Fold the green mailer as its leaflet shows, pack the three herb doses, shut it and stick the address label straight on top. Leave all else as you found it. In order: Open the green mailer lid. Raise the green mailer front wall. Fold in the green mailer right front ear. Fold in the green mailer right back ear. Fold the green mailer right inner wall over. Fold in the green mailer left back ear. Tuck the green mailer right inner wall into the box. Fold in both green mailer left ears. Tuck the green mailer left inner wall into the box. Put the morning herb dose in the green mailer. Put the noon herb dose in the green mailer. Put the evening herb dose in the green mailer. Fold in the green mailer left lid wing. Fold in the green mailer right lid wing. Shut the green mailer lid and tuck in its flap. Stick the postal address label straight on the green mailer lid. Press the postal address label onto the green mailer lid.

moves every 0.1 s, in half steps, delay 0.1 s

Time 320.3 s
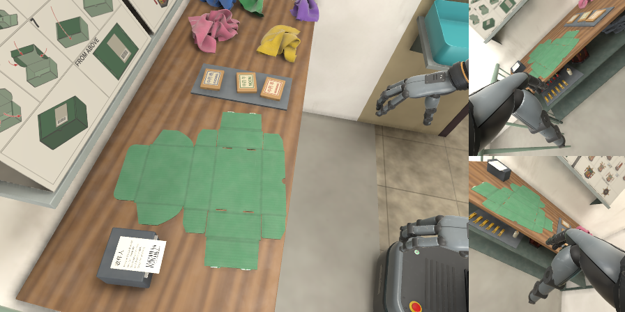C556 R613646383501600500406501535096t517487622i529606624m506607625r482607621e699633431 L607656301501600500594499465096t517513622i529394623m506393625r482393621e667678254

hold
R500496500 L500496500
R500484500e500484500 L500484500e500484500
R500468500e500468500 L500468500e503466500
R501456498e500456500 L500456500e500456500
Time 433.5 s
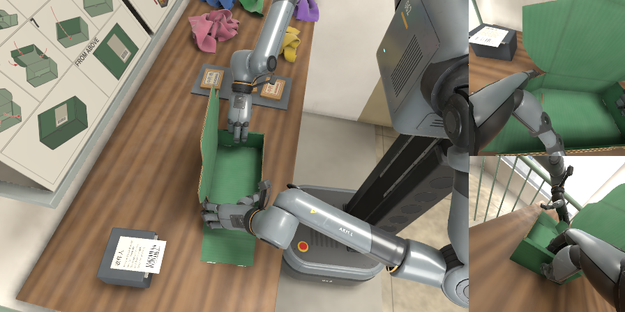C556 R509688397501599484482485403007t517538621i525560623m506561623r486544558e554595489 L502688341509569572596475512096t517537606i532370607m506369607r479369604e607641282

hold
Ri500498500m500496499
Rt501506498
hold
Rt500504499r500500499 L500516497
Rt500502500i500499500m500497500 L498510496
Rt500500501i500501500m500498500r500499499 L498502496r500501501
Rt500499500m500499500r500499500 L494496495
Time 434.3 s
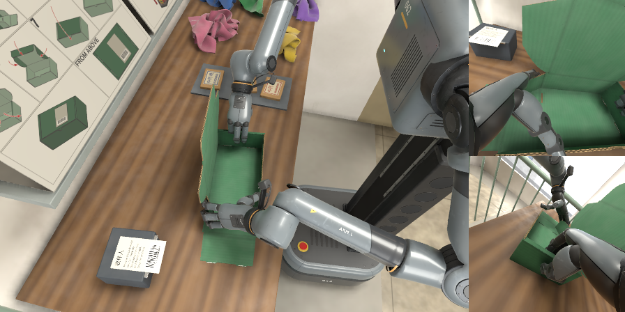C556 R509688397501599484482485403006t517538622i525560624m506561624r486544557e554595489 L502688341509569572596475512096t516537606i532370606m506369607r480369604e607641282

Rr500499502 L490494493r500499500
Rr500499503 L492496494t495493504i500500499
Rm500499500r500499503 Lt498494503
Rt500500501r500499503 Lt499496503
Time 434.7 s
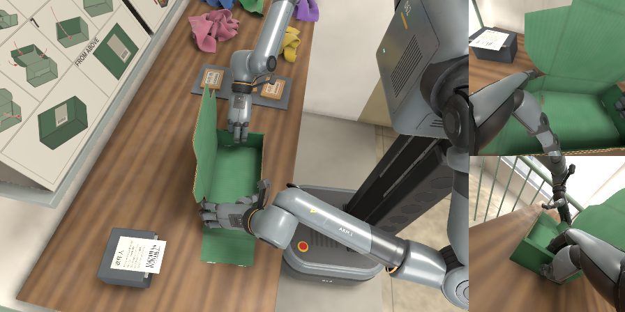C556 R509688397501599484481485403009t517536622i525561624m506561624r487542559e554595489 L501686340509569572596476512096t511534608i532370606m506369607r479369604e606641282

Rr500499503 L497504498t501497503i500500501
Rt500499501 Lt501498502
Rr500500503 Lt502498502
Rt500501499i500499500m500497499 Lt502498502
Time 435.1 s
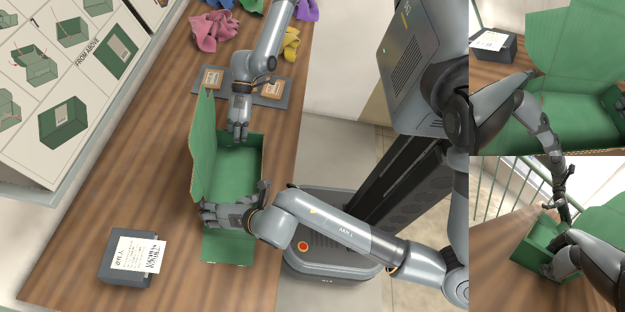C556 R509688397501599484481485403010t517535623i525561624m506562625r487541561e554595489 L501686340508569572597476511096t513534608i532369606m506369607r479369604e606641281

Rt500505499i500497500m500496499r500500501 Lt503499501
R499510502t501507497i500496499m500495498r500501498 Li500502501
R500518500500500500500m500495498 Lt502500501
R502526501499500502500t501507498i500497499m500495498r500501497 Lt502500500
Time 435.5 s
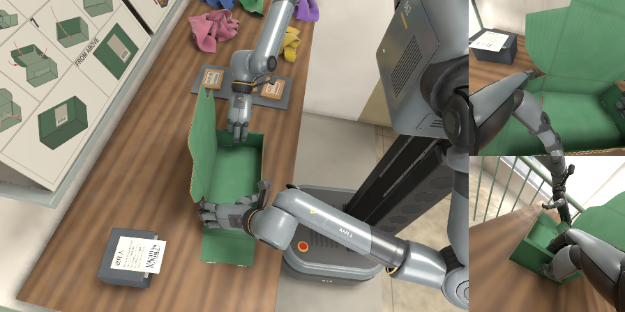C556 R509688397500599484481484403007t517537623i525559624m506560624r487541561e554595489 L501686340508569572597477511096t515535608i532370606m506369607r479369604e606641281

R502532501499500502500m500496499r500501498 Lt502500500i500501501
R502538501500500500500r500500498 Lt501501499
R503536502500502497500 Lt500502498
Rr500499499
